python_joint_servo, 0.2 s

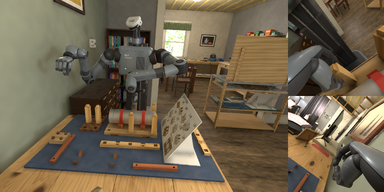R joints 4 40 18 134 40 -76 14, 539 -361 1125, 42 4 -91, 90 8 42, 0, tips 16 40 107, 24 51 108, 6 44 69, -13 41 61. L joints 72 43 -86 119 111 -78 -96, 315 32 870, 0 0 -100, 100 2 0, 47, tips 17 -15 123, 26 -78 125, 6 -79 125, -15 -78 121. Torso joints 682. Base. Camera 1332 159 1322, -94 -5 -34, -7 100 5
right.servo_j([0.065, 0.696, 0.314, 2.342, 0.705, -1.330, 0.239])
right.gripper.move(0.000)
right.move_thumb(0.016, 0.040, 0.107)
right.move_index(0.024, 0.051, 0.108)
right.move_middle(0.006, 0.044, 0.069)
right.move_ring(-0.013, 0.041, 0.061)
left.servo_j([1.254, 0.758, -1.507, 2.070, 1.938, -1.359, -1.683])
left.gripper.move(0.047)
left.move_thumb(0.017, -0.015, 0.123)
left.move_index(0.026, -0.078, 0.125)
left.move_middle(0.006, -0.079, 0.125)
left.move_ring(-0.015, -0.078, 0.121)
torso.move(0.682)
base.move(0.000, 0.000, 0.000)

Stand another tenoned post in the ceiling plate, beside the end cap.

right.move_thumb(0.017, 0.041, 0.107)
right.move_index(0.024, 0.049, 0.107)
right.move_middle(0.006, 0.043, 0.069)
left.servo_j([1.268, 0.773, -1.486, 2.090, 1.960, -1.373, -1.671])
left.move_index(0.026, -0.078, 0.124)
